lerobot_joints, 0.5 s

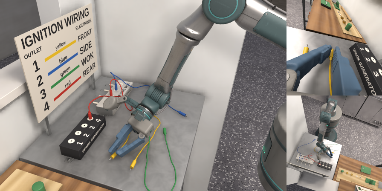R joints -15 60 100 105 56 11, 598 352 892, 18 87 -46, 98 -11 17, 10. Torso joints 253. Camera 221 803 1499, 42 -72 -55, -86 -52 1
{"j1.pos": -14.6, "j2.pos": 60.1, "j3.pos": 100.0, "j4.pos": 105.1, "j5.pos": 55.6, "j6.pos": 10.7, "grip.pos": 11, "t1.pos": 252.8}

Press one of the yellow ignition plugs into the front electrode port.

{"j1.pos": -13.0, "j2.pos": 54.0, "j3.pos": 84.5, "j4.pos": 58.4, "j5.pos": 52.2, "j6.pos": 37.7, "grip.pos": 0, "t1.pos": 253.0}
